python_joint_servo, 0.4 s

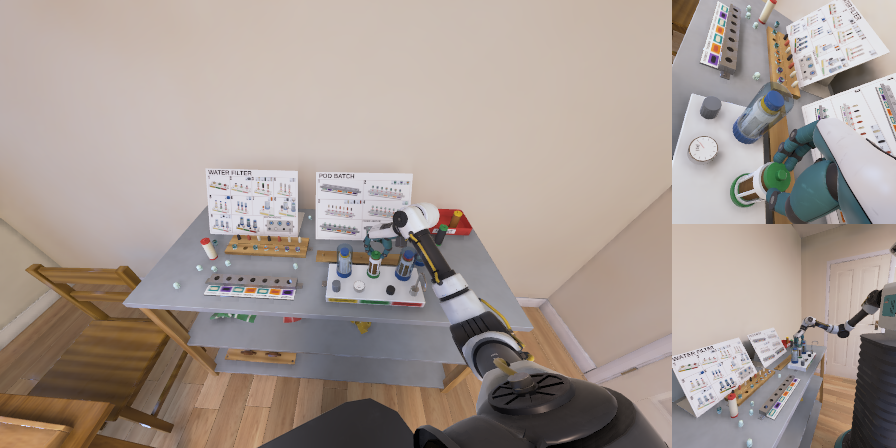R joints 21 35 94 56 -82 -31, 508 -365 145, 0 0 -100, 81 59 0, 27, tips 15 26 124, 24 68 125, 7 68 125, -9 40 61, -21 40 55. Torso joints 461. Base. Head -22 40. Camera 70 -37 723, 71 -29 -64, -38 -93 0
arm.servo_j([0.361, 0.615, 1.639, 0.973, -1.436, -0.538])
arm.gripper.move(0.027)
arm.move_thumb(0.015, 0.026, 0.124)
arm.move_index(0.024, 0.068, 0.125)
arm.move_middle(0.007, 0.068, 0.125)
arm.move_ring(-0.009, 0.040, 0.061)
arm.move_little(-0.021, 0.040, 0.055)
torso.move(0.461)
base.move(0.000, 0.000, 0.000)
head.move(-0.386, 0.698)

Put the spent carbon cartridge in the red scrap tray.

arm.servo_j([0.380, 0.636, 1.673, 0.990, -1.471, -0.502])
arm.gripper.move(0.012)
arm.move_thumb(0.017, 0.044, 0.119)
arm.move_index(0.023, 0.059, 0.123)
arm.move_middle(0.006, 0.060, 0.122)
arm.move_ring(-0.010, 0.041, 0.057)
arm.move_little(-0.021, 0.040, 0.053)
head.move(-0.387, 0.698)
